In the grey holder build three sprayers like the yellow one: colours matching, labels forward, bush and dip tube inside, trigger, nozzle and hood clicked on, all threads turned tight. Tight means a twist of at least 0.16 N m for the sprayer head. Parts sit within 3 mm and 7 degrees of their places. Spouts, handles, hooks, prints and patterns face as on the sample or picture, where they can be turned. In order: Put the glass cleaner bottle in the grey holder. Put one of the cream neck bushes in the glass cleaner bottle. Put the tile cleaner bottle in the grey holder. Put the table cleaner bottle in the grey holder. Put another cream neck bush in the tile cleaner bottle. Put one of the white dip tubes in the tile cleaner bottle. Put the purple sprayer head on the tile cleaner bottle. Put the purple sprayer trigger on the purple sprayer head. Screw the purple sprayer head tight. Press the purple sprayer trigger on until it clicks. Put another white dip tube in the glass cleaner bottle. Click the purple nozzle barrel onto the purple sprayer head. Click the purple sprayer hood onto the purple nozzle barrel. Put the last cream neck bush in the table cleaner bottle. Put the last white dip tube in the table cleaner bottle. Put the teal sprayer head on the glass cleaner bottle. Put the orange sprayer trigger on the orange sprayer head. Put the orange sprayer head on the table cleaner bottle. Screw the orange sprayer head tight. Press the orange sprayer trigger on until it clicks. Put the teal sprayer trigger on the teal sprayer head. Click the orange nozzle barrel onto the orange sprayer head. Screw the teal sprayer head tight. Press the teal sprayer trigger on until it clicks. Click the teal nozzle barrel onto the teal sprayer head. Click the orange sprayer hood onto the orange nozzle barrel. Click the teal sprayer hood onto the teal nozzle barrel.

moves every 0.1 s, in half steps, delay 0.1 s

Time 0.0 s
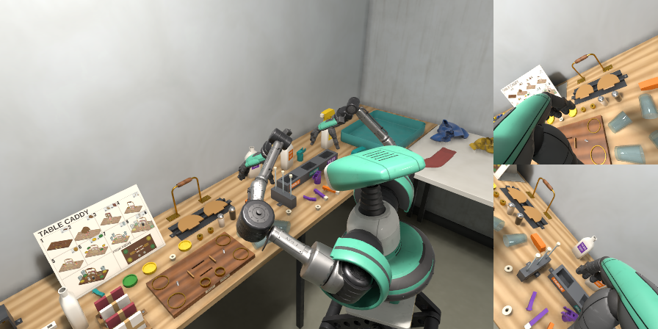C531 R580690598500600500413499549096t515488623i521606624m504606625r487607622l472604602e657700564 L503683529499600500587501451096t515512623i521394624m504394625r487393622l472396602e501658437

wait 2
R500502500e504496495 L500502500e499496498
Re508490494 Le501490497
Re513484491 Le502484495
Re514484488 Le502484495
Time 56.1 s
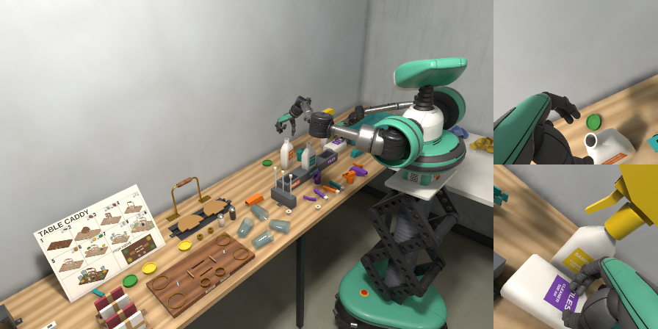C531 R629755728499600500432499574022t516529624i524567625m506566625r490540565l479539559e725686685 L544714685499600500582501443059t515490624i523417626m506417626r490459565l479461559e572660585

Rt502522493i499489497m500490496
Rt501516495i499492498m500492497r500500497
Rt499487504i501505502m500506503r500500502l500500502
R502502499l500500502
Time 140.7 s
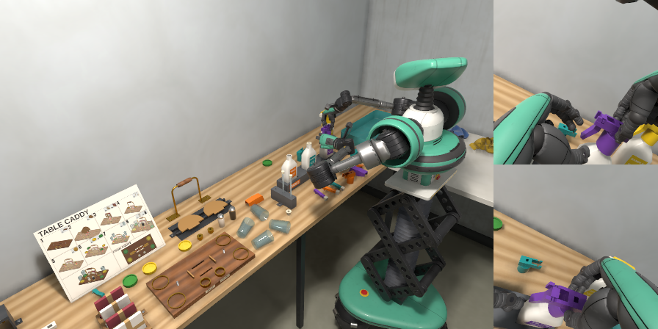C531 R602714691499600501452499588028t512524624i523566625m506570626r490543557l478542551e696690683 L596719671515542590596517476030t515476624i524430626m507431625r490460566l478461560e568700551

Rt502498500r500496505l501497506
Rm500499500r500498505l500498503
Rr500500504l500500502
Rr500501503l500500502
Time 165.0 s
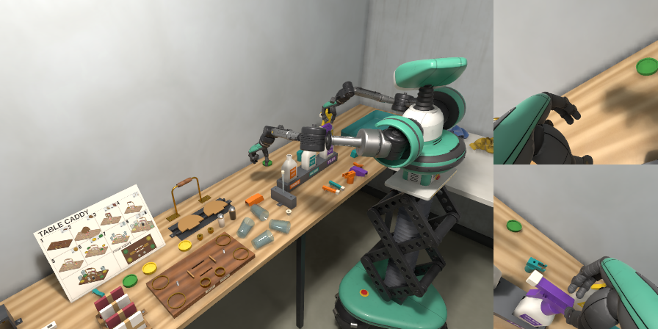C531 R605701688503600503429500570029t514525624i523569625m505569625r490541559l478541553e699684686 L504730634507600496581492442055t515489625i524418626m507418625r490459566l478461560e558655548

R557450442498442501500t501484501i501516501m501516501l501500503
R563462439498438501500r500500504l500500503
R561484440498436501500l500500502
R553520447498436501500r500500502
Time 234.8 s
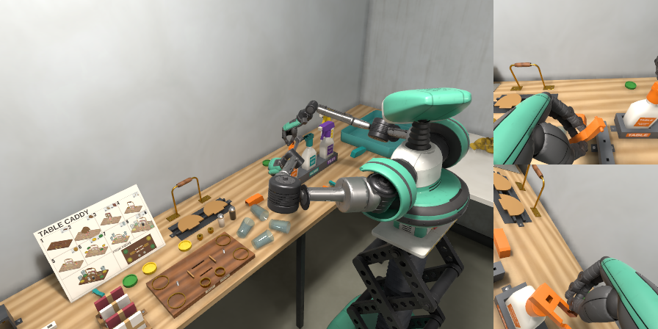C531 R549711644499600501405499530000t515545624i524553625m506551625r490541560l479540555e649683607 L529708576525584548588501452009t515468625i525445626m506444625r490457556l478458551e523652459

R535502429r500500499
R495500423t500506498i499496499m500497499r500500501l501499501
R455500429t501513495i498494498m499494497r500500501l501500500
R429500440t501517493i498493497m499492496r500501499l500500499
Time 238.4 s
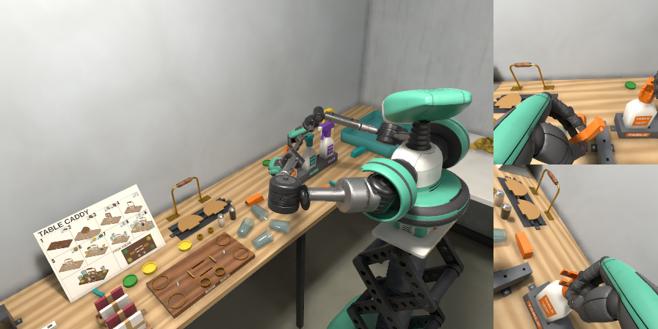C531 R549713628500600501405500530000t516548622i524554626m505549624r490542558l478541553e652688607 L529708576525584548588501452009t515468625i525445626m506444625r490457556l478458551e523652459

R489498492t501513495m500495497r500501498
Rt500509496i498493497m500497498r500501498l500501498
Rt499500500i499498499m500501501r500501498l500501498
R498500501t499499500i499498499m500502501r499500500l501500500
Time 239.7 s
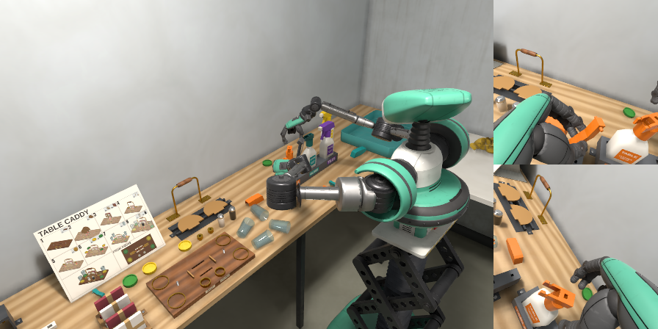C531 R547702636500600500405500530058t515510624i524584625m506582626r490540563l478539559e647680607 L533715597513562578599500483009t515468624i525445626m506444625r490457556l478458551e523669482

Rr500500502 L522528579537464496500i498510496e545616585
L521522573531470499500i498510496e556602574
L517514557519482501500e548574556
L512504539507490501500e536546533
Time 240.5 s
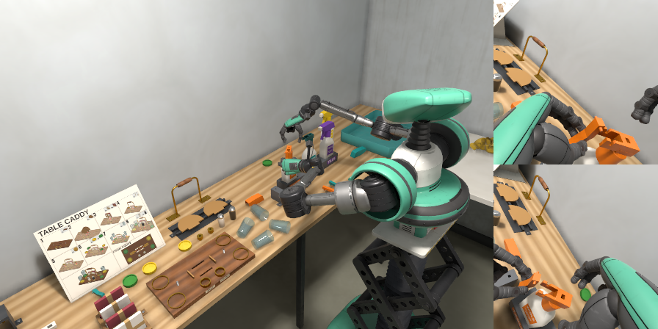C531 R547701636500600501405500530057t515511624i524583625m506582625r490540566l478539559e647680607 L537720618492540592600499509009t515468624i524445626m506444626r490457556l478458551e535692499

hold
L500500500
hold
hold
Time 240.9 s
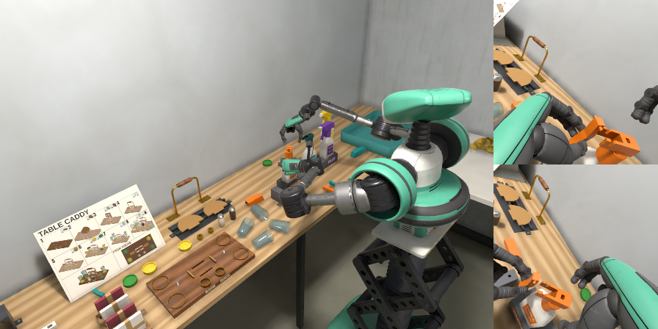C531 R547701636500600501405500530057t515511624i524583625m506582625r490540566l478539559e647680607 L537720618492540591600499509009t515468624i524444626m506444625r490457556l478458551e535692499

hold
hold
hold
hold
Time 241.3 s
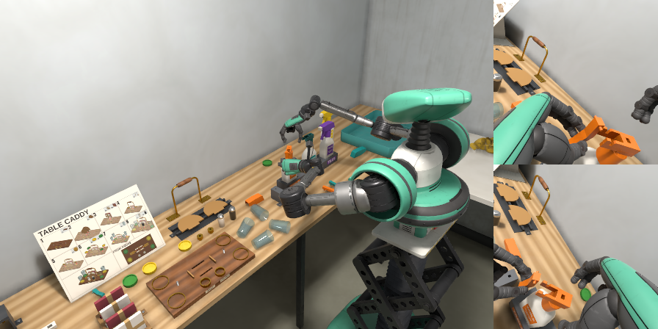C531 R547701636500600501405500530057t515511624i524583626m506582625r490540566l478539559e647680607 L537720618492540591600499509009t515468624i524444626m506444625r490457556l478458551e535692499

hold
L504500500501494502500
L508500498499486503500e517520516
L512502498498484501500e523526517
L511500499498486501500e522522515
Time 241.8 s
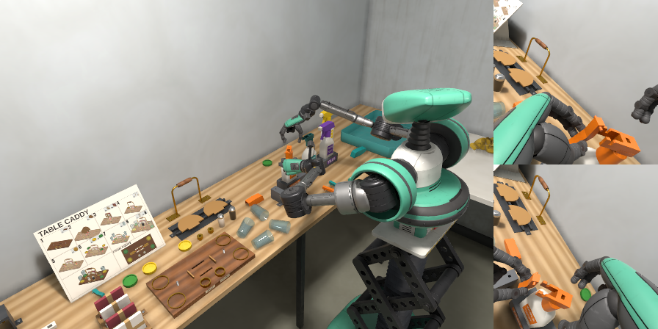C531 R547701636500600501405500530057t515511624i524583626m506582625r490540566l478539559e647680607 L538720617486540591599500515009t515468624i524444626m506444625r490457556l478458551e538695502

L506498503e517516511
L504500507500496500500e515516508
L501500511e514514509
L504498512e514512509
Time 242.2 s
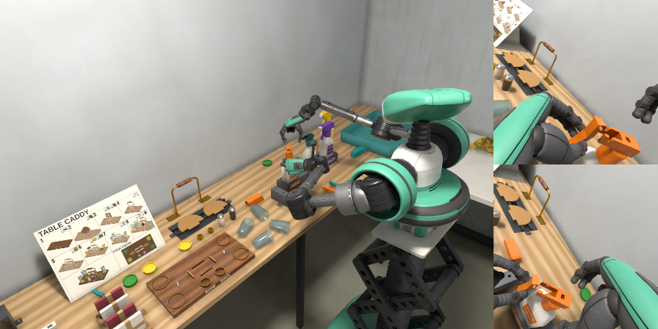C531 R547701636500600501405500530057t515511624i524583625m506582625r490540566l478539559e647680607 L539720618482540590598500520009t515468624i524444626m506444625r490457556l478458551e541698504

L505500509e511514503
L505500504501504502500e507514496
L501500502501516502500e498516479
L496498502500526500500i499507498e487514464
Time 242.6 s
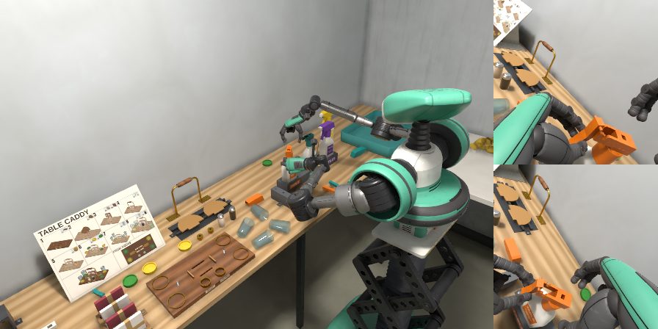C531 R547701636500600501405500530057t515511624i524583625m506582625r490540566l478539559e647680607 L540720620486540590599500515009t515468624i524444626m506444625r490457556l478458551e543701502

L490498503500532500500e482510458
L491500505500534500500e479500461
L492498511500532500500
L495500516500526500500t502485495i498508497m499507497
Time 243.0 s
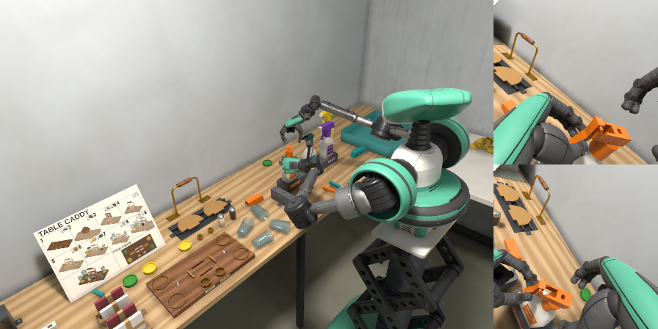C531 R547701636500600501405500530057t515511624i524583625m506582625r490540566l478539559e647680607 L539720622507541591600501492009t515468624i524444626m506444625r490457556l478458551e539701495

L498502517500516500500t502486496m499506497
L500504513t501487496i499507497
L501508506i499507498
L501512502
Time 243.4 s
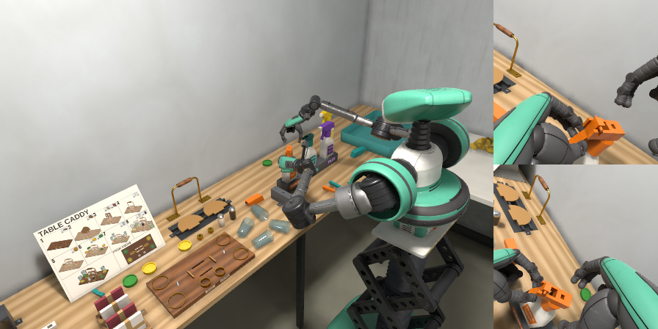C531 R547701636500600501405500530057t515511624i524583626m506582625r490540566l478539559e647680607 L539721625513541590599501485009t515468624i525445626m506444625r490457556l478458551e539701495

L500512500
L500510500
hold
Li498507497m500506497
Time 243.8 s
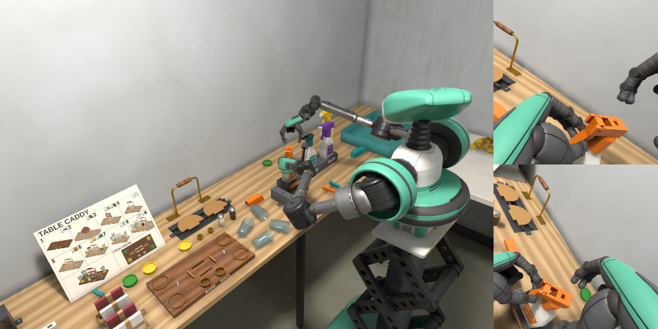C531 R547701636500600501405500530057t515511624i524583625m506582625r490540566l478539559e647680607 L539723625513540590599501485009t515468624i525445626m506444625r490457556l478458551e539702495

Lt502485495i498508497m500507497
Lt502483494m500508496
R498500501500498500500 Lt501486496i498507498m500506497
R492500502500492500500 Lt500495499i499502499m500502499
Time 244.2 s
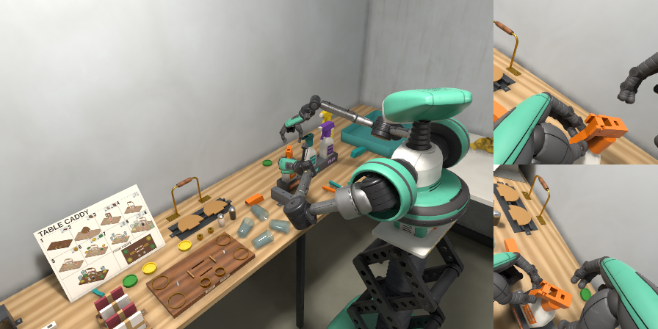C531 R547701636500600501405500530057t515511624i524583625m506582625r490540566l478539559e647680607 L539723625513540590599501485008t515468624i525445626m506444625r490457556l478458551e539702495

R485500501500488500500 L500502500t500501500i500499500m500499500
R480500501500486500500 Lt500501500i500499500m499499500
R483500502500486500500 L498500496t500502500i500498500m499498500
L497494486t500502500i500498500m500498500
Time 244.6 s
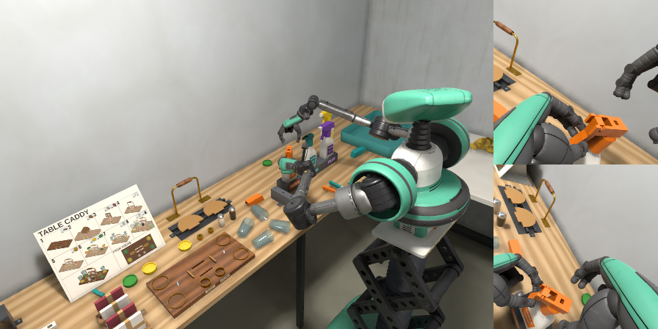C531 R544702636500600501402500522057t515511624i524583625m506582625r490540566l478539559e643678606 L539723625513541590599501485012t515470624i525443626m506442626r490457556l478458551e539702495

L496486471t500506500i500493500m500493500r500501501l500501501
L491480457t500509500i499487499m500490500r500503503e475490461
L482480449t500505500i499489499m500491500r500502506l501502505e472486452
L466486445t500501500i499494499l501501504e472486444
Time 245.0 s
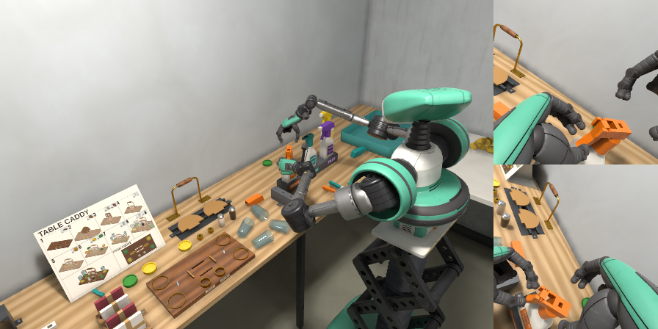C531 R543702636500600501402500520057t515511624i524583625m506582625r490540566l478539559e643678606 L537720616513541590599501486030t515477624i524432625m506433626r490460559l478460553e535700488

L458492448r500500503l501502504e476486443
L460498460r500500502l501502503e483488455
R500500500 L472498474r500500502l501501503
L486500487r500500502l500500502
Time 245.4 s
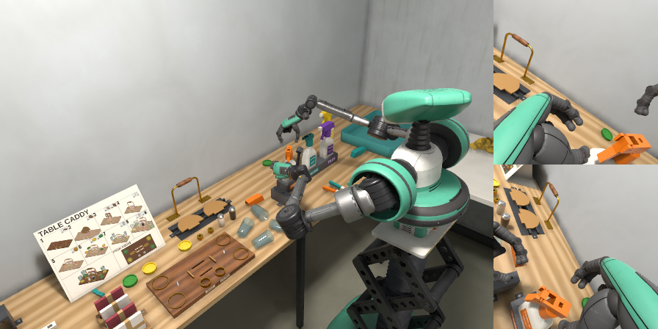C531 R543701636500600501402500520057t515511624i524583625m506582625r490540566l478539559e643678606 L530719608513541590599501486030t515476624i523431625m506431626r490460563l479462557e531698478

R500500500 Lr500500502
Lr500500502l500499501
L500498500
R500502500t500503500i500497500m500497500
R500516500t500505500i500495500m500495500 Ll500500501
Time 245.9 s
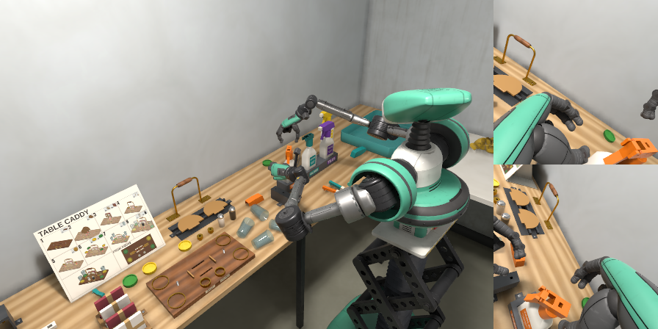C531 R543702636500600501402500520056t515511624i524582625m506582625r490540566l478539559e642678606 L529719607513541590599501485030t515476624i523431625m506431626r490460566l479461559e531698477

R502532499t500505500i500495500
R502542499t500505500i500495500m500495500
R500546500t500504500i500495500m500495500
R500540500t500504500i500495500m500495500
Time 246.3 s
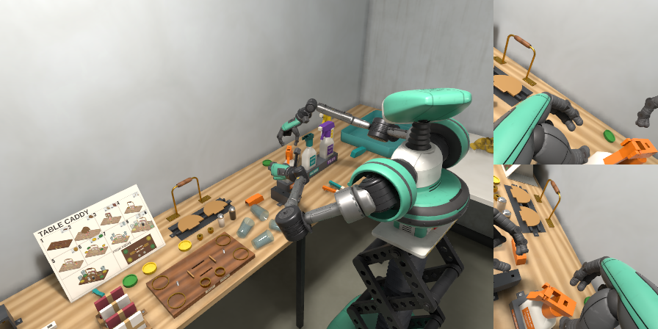C531 R543708636500600501402500520045t515517624i524576626m506576625r490540566l478539559e643682605 L529719607513541590599501485030t515476624i523431625m506431626r490460566l479461560e531698477

R500532500t500504500i500495500m500495500
R500516500t500504500i500495500m500495500
Rt500504500i500494500m500495500
Rt500504500i500494500m500495500
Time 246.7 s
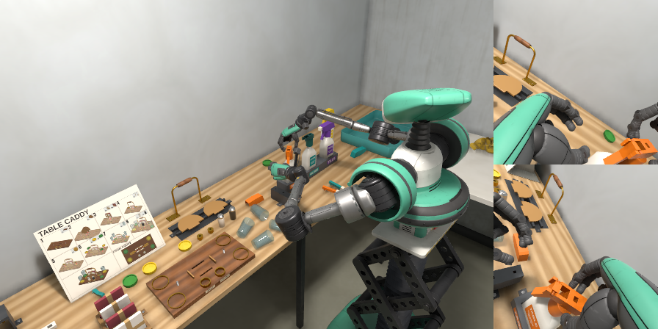C531 R543714637500600501402500520034t515521624i524570626m506570625r490540566l478539559e644684605 L529719607513541590599501485030t515476624i523431625m506431626r490460566l479461560e531698477

Rt500504500i500494500m500495500
Rt500504500i500494500m500495500
Rt500505500i500494500m500495500
Rt500505500i500494500m500495500
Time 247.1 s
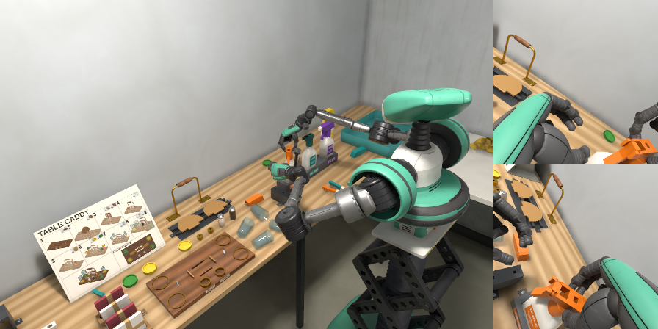C531 R543714637500600501402500520023t515525625i524563626m506564625r490540566l478539559e644684605 L529719607513541590599501485030t515476624i523431625m506431626r490460566l479461560e531698477

Rt499500500i500499500m500495500
Rt500507498i499496498m500498498
Rt501519494i498491496m500494496r500500498l501500498
Rt503529490i498487495m499490495r500500497
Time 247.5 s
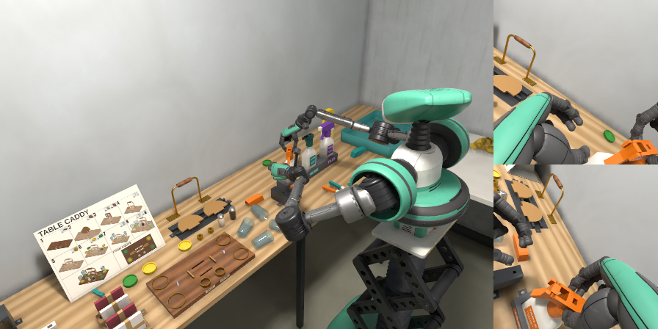C531 R543714636500600501402500520020t515527624i524561625m506562625r490540565l478539559e644684605 L529719607513541590599501485030t515476624i523431625m506431626r490460566l479461560e531698477

Rt503529490i498485495m499488495l501500497
Rm499487495r500500497
R502498499500502500500r500500497l501500498
R502500499500520500500l501500498e509498504
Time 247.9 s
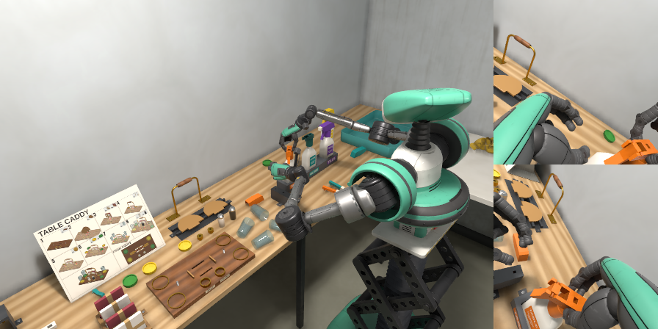C531 R543714637500600501402500520018t515527624i524560626m506561625r490540562l479539556e644684605 L529719607513541590599501485030t515476624i523431625m506431626r490460566l479461560e531698477

R502500499500540500500r500500497l500500498
R501500497500552500500
R501500497500554500500t505529489r500501497l500500498
R500500500500554500500
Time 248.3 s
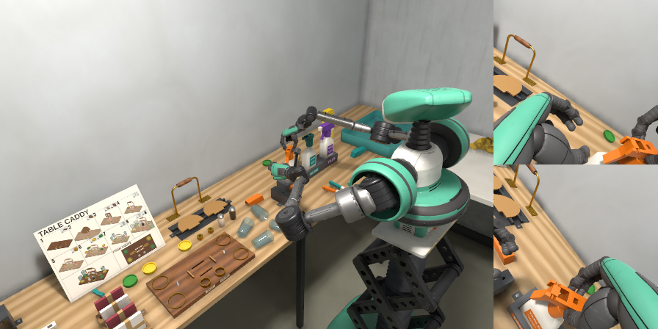C531 R543714636500600501414499551018t513527624i524560625m506562625r490540559l479539554e645685605 L529719607513541590599501485030t515476624i523431625m506431626r490460566l479461560e531697477

R500500500500550500500
R501500497500540500500m499486494r500501498l500501499
R501500497500528500500
R502500499500522500500t510528490m499485493l500501499
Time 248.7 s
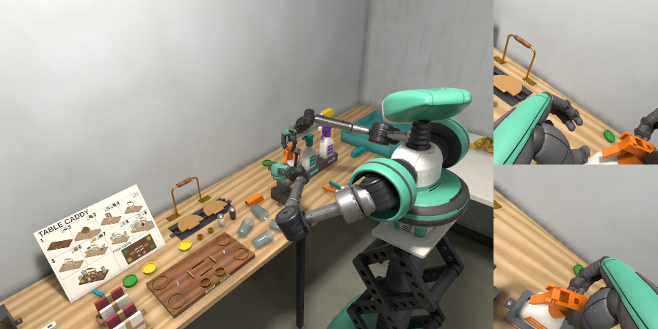C531 R543714636499600501434499575018t510528624i524559625m506563626r490542556l478540552e643685604 L529719607513541590599501485030t515476624i523431625m506431626r490460566l479461560e531697477

R502500499500520500500t511528490r499501499l500501499
R502500499500516500500
R502500499499512498500
R500500500499508498500t512528489m499484492r500501500l500501500
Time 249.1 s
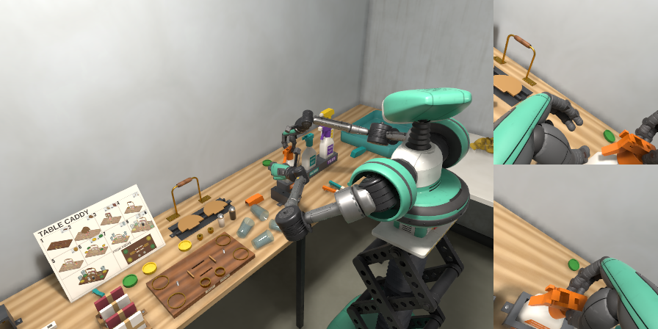C531 R543714636499600501441499581018t511528624i524559625m506563626r490542556l478541551e641685603 L529719607513541590599501485030t515476624i523431625m506431626r490460566l479461560e531697477

R500500500500508500500
R502500499500508500500t513529489
R501498497500508500500
R501498497500508500500
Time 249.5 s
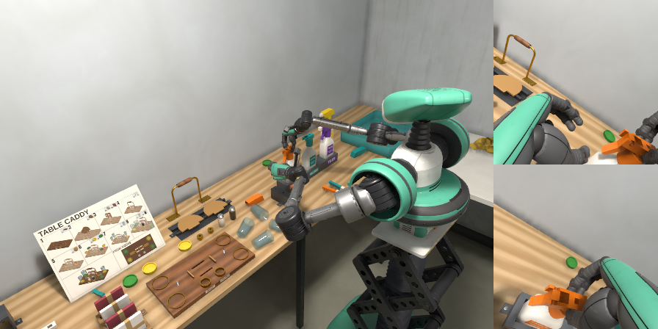C531 R543714636499600501445499583018t511528624i525559625m506563625r490543556l478542551e640685602 L529719607513541590599501485030t515476624i523431625m506431626r490460566l479461560e531697477

R502500499500508500500t514529489
R502500499500508500500
R500498500500508500500
R499498498500510500500
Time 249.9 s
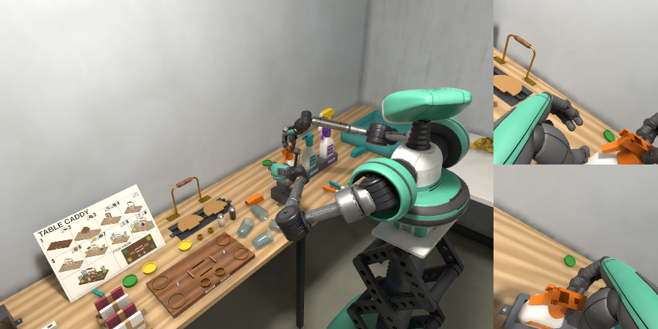C531 R543714636499600501449499586018t512528624i525559625m507563625r490543556l478542551e640685602 L529719607513541590599501485030t515476624i523431625m506431626r490460566l479461560e531697477

R501500497500510500500t515529489
R502500499500508500500
R502500499498508501500
R499500498499508498500
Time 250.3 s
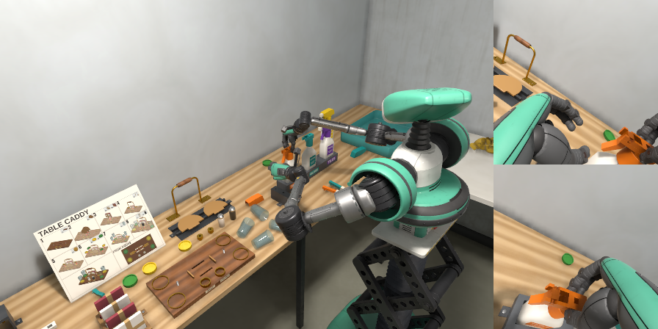C531 R543714637499600501453499588018t513528624i525559625m506563625r490543556l478542551e639684601 L529719607513541590599501485030t515476624i523431625m506431626r490460566l479461560e531697477

R499500498499510498500
R501500497500510500500
R500500500500498500500t515529489
hold
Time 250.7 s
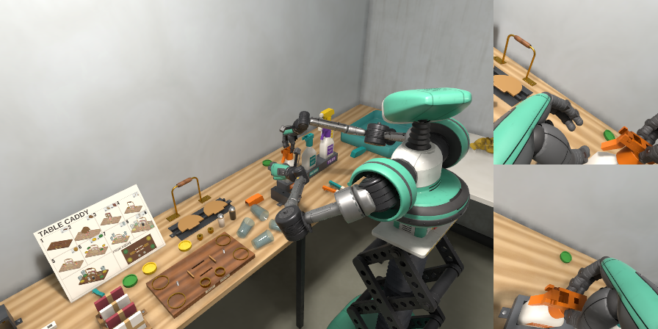C531 R543714636499600501455499589018t513528624i525559625m507563625r490543556l478542551e638684601 L529719607513541590599501485030t515476624i523431625m506431626r490460566l479461560e531697477

Ri496486494
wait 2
Rt510518495i499491497m499490496
Rt502503500i501498500m500498500
R502498499t500499500i501501500m500501500
Rt500499500i500502500m500502500
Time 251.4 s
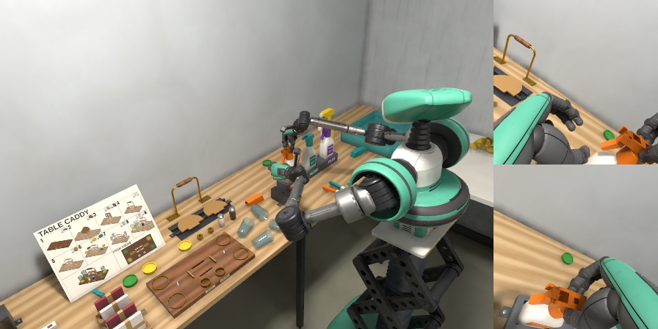C531 R543714636500600500454499589021t513526625i525560626m507564625r490543556l478542551e638684601 L529719607513541590599501485030t515476624i523431625m506431626r490460566l479461560e531697477

Rt501499500i500502500m500502500
Rt501498500i500503500m500502500
Rt502494500i500509500m500507500r500499502l500499502
Rt501496500i499509500m500506500r500499504l500499503
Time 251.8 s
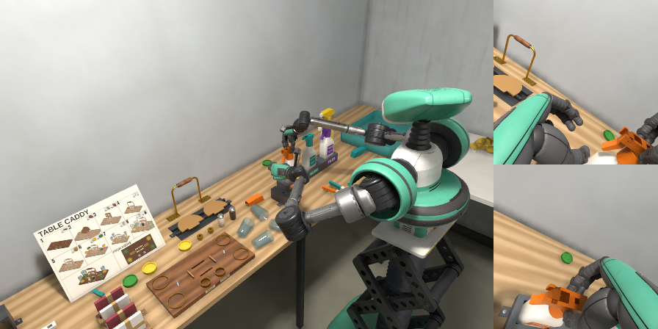C531 R543714636500600500455499589028t514523625i525564626m507568625r490543556l478542551e638684601 L529719607513541590599501485030t515476624i523431625m506431626r490460566l479461560e531697477

Rt501499500r500497505l501498505
Rm499500500r500499506l501499503
Rm500499500r500500504
R500500500t500501500m500499500r500501503l500500502
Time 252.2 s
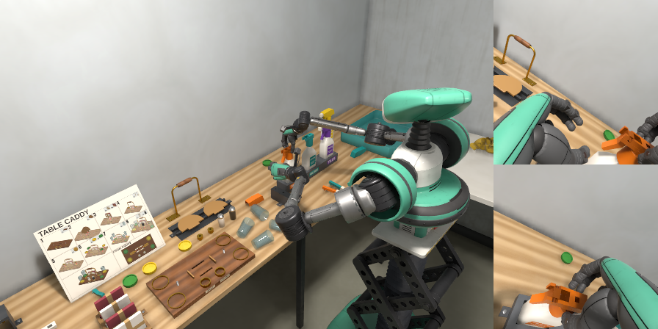C531 R543714636500600500455499589034t515522624i524571626m506571625r490541563l478540556e638684601 L529719607513541590599501485030t515476624i523431625m506431626r490460566l479461560e531697477

R500492500r500500502
R500474500r500500502
R492460498500494500500l500500501
R472468495500482500500r500499501
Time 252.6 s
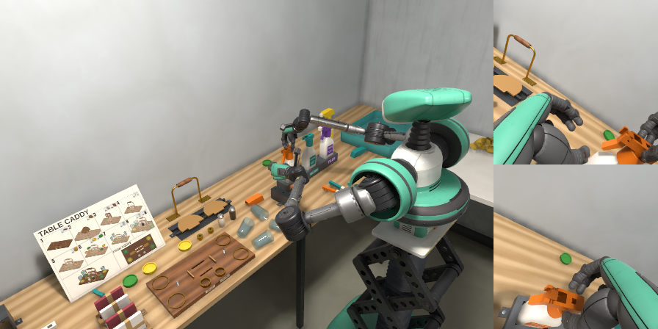C531 R542709636500600500452499588034t515523624i524571626m507571625r490541565l478540558e637682601 L529719607513541590599501485030t515476624i523431625m506431626r490460566l479461560e531697477

R456484494500472500500r500499501l501500501
R451500492500468500500
R460512494501474502500
R478524498l500499501
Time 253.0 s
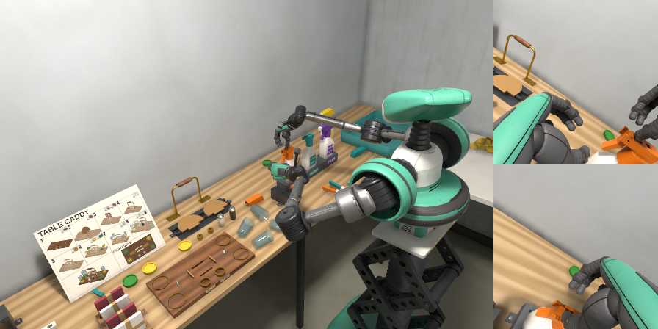C531 R534709635500600500437500577033t515523624i524571626m507571625r490540566l479540559e631679598 L529719607513541590599501485030t515476624i523431625m506431626r490460566l479461560e531697477

R496534500
R504546503t501501500
R502552504
R499552507
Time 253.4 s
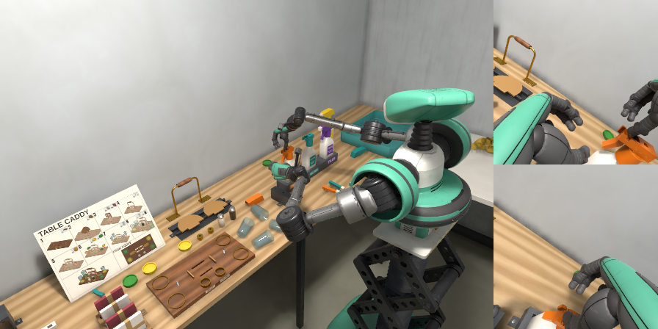C531 R533709634498600501435498576032t513524623i524571626m507571625r490540566l478539559e630679597 L530718606513540591599501485030t515476624i523431625m506431626r490460566l479461560e531697477

R500544509
R501528511t503498502
R500510509t504498502
R499494507t504498502
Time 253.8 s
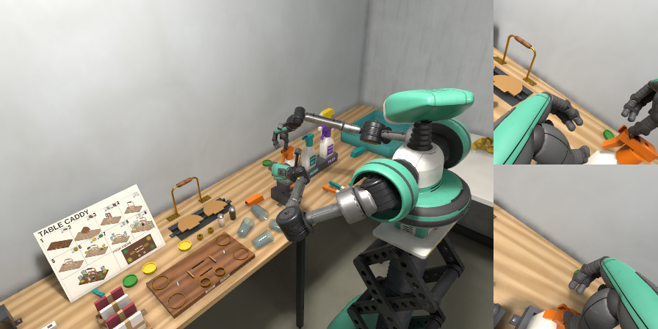C531 R533709634500600500435500576033t515523624i524571626m507571625r490540566l478539559e630679597 L529719607513541590599501485030t515476624i523431625m506431626r490460566l479461560e531698477

R500488504503500501500
R501488502
Rt499500500
Rt498501499
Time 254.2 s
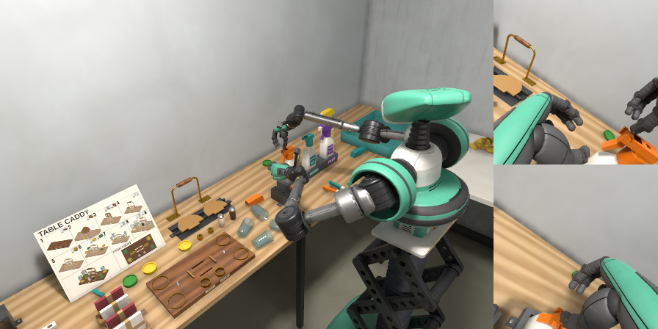C531 R533707635500600501435499576034t517522625i524571626m507571625r490540566l478539559e630678597 L529719607513541590599501485030t515476624i523431625m506431626r490460566l479461560e531697477

hold
R500500500
hold
hold
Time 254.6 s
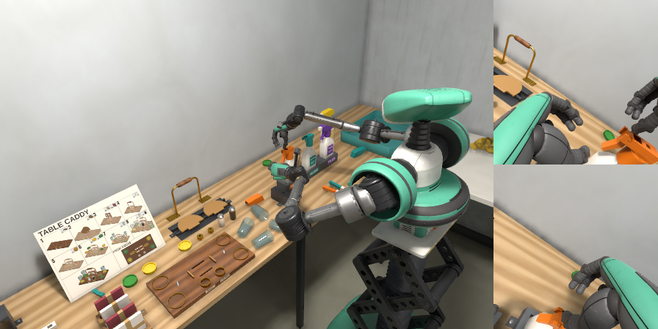C531 R533707635499600501435499576033t515523624i524571626m507571625r490540566l478539559e631678597 L529719607513541590599501485030t515476624i523431625m506431626r490460566l479461560e531697477

R501508502
R501522502
R501530502499498498500
R501534502
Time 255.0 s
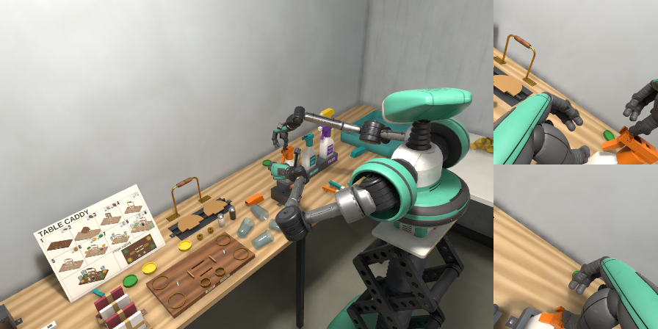C531 R533709635499600501435499576032t515524624i524571626m507571625r490540566l478539559e631679597 L529719607513541590599501485030t515476624i523431625m506431626r490460566l479461560e531697477

R501546502
R500556504
R499558507t501497502
R500556509
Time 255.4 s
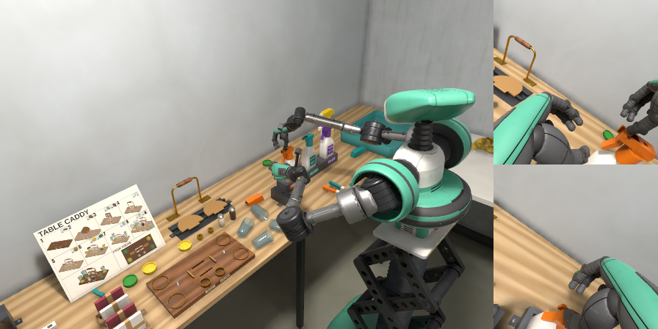C531 R533710634499600500434499575029t515527622i524571626m507571625r490540566l478539559e630679597 L530718606513540591599501485030t515476624i523431625m506431626r490460566l479461560e531697477

R501540511t501494503e513512507
R500520513t501492503
R499504512t500492503
R498490505t500493502
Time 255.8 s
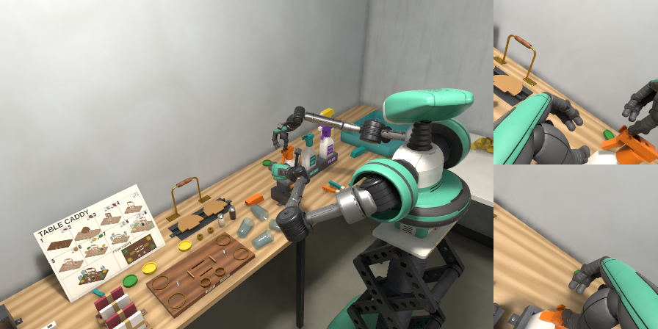C531 R533709635501600499435501576033t516523625i524571626m507571625r490540566l478539559e630678597 L529719607513541590599501485030t515476624i523431625m506431626r490460566l479461560e531698477

R500486500
Rt499499500
R502494499501500502500t500503499
hold
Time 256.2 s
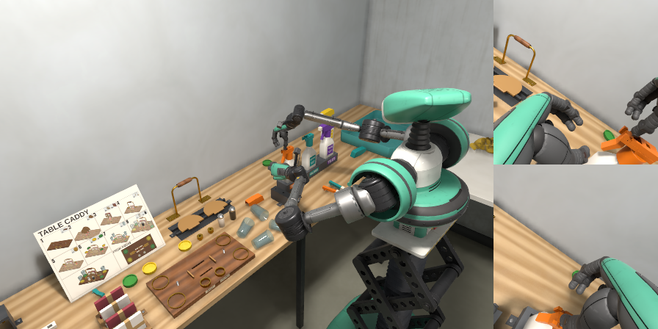C531 R533707635500600500435500576036t515520625i524571626m507571625r490540566l478539559e630678598 L529719607513541590599501485030t515476624i523431625m506431626r490460566l479461560e531698477

R500500500t500503499
R500500500
hold
hold
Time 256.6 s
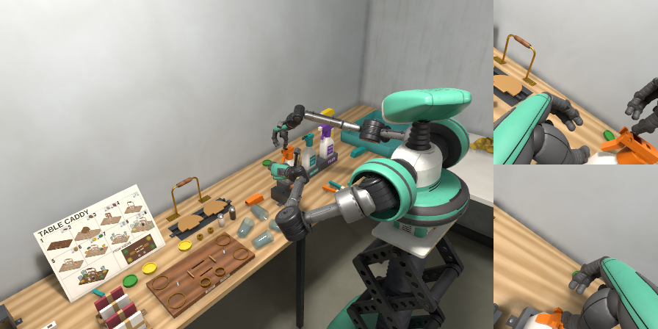C531 R533707635500600500435500576033t515523625i524571626m507571625r490540566l478539559e631678598 L529719607513541590599501485030t515476624i523431625m506431626r490460566l479461560e531698477

hold
hold
hold
hold
R509486491500494500500t500496500i500504500m500504500
